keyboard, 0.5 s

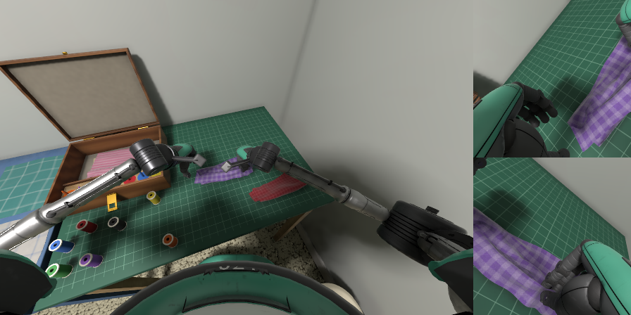R 23 511 348, -3 100 2, -31 -3 95, 0, tips 15 38 125, 21 52 126, 4 50 125, -12 47 122, -28 49 109. L -162 461 314, 1 100 1, -8 1 -100, 45, tips 15 -17 124, 21 -77 125, 4 -77 125, -12 -77 121, -28 -79 109. Base. Head 0 48. Camera 550, 0 79 61, 100 0 0

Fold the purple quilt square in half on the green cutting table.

R> d6 s21 q3 L> d6 f10 s9 x1
